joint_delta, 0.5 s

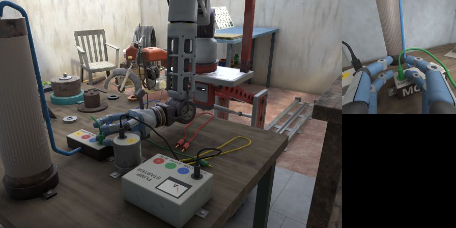R joints -25 64 107 -138 82 -90, 970 146 67, 96 -28 -1, -27 -96 -10, 26, tips 19 -21 147, 18 22 147, -18 21 147, -18 -21 146. Torso joints 421. Camera 1405 702 395, -73 -57 -38, -61 80 -1

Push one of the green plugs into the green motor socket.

R501493517493506507498t500500500i500498500m500500500r500501500
